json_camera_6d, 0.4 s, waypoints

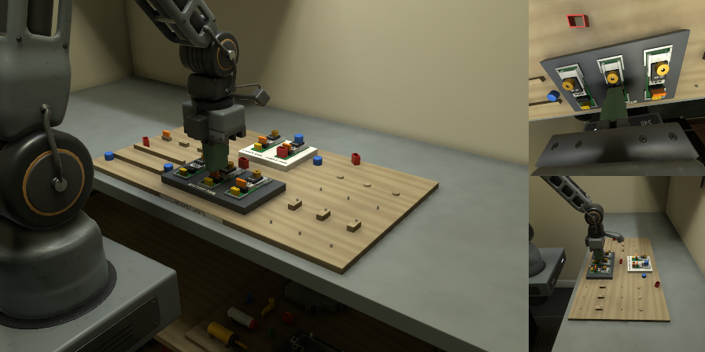R -82 -24 893, 2 90 43, 77 26 -58, 0. Base. Camera 426, -2 -90 -43
{"arm": {"position": [-0.082, -0.024, 0.893], "rotation": [0.637, -0.346, 0.689, 0.771, 0.263, -0.581], "gripper": 0.000}, "base": [0.000, 0.000, 0.000]}

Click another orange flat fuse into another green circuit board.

{"arm": {"position": [-0.082, -0.013, 0.898], "rotation": [0.637, -0.346, 0.688, 0.770, 0.263, -0.581], "gripper": 0.000}, "base": [0.000, 0.000, 0.000]}
